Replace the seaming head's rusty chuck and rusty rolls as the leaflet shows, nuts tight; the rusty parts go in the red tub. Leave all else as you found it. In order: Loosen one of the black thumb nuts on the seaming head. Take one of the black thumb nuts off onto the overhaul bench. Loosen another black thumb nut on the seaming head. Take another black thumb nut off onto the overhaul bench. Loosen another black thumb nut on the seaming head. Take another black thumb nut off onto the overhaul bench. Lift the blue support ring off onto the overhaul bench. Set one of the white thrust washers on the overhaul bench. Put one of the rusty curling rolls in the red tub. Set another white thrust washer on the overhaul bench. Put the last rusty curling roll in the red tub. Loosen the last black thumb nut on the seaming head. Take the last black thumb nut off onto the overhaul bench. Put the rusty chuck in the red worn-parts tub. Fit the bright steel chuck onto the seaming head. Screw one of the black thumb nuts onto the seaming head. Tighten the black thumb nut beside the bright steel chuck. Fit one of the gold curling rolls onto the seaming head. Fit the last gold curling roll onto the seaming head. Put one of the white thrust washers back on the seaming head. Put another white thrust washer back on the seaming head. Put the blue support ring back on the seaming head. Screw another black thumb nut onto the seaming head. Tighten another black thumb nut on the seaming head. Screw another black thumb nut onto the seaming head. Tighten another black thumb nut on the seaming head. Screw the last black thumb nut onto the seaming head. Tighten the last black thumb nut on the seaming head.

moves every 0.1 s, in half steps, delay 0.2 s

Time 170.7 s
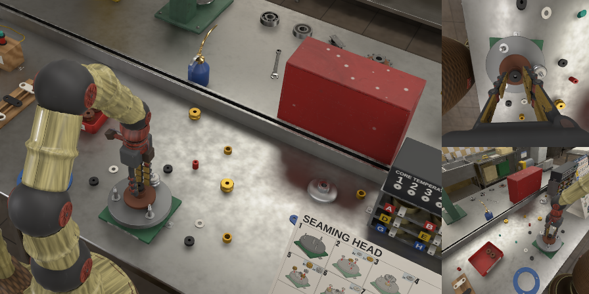C547 R461833522500600500541500591037e439686456

R501496496500500500482
hold
hold
hold
hold
hold
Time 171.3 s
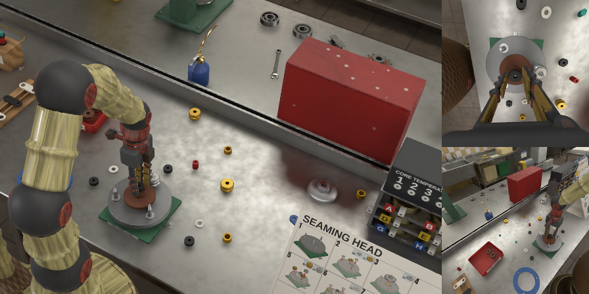C547 R461834521500600500542500591029e440686456

hold
hold
R501496498502492501500
R501496498502452501500
R501496498502410501500
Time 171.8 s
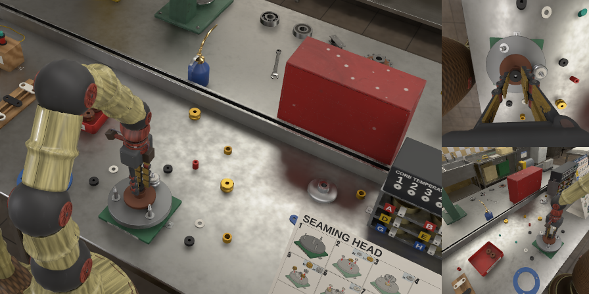C547 R461834521500600500542500591027e440686456

R499496497503384499500
R499496497502380501500
R499494497502380501500
R499494497502380501500
R499494497502378501500
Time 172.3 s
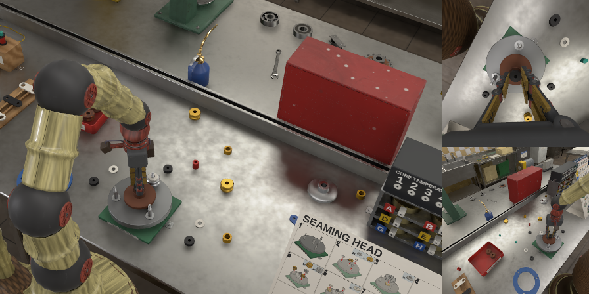C547 R461834522500600500462500592027e439686455

R499494497502378501500
R499494497502378501500
R499494497502380501500
R499492497500380500500
R500492496500380500500
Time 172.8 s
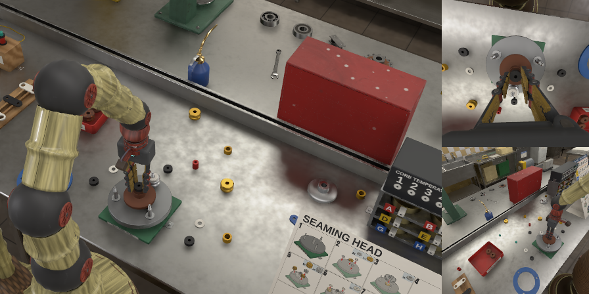C547 R461833522500600500401500513027e439686455

R500492496500378500500
R500492496500378500500
R500492496500378500500
R500492496500378500500
R500492496500378500500
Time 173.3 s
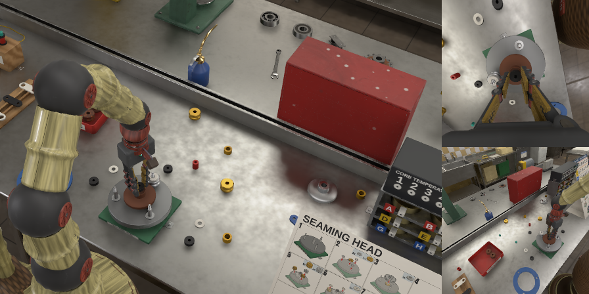C547 R461833522500600500439500421027e439686455

R501490496500378500500
R501490496500380500500
R501490496500380500500
R501492496500378500500
R501496498500386500500
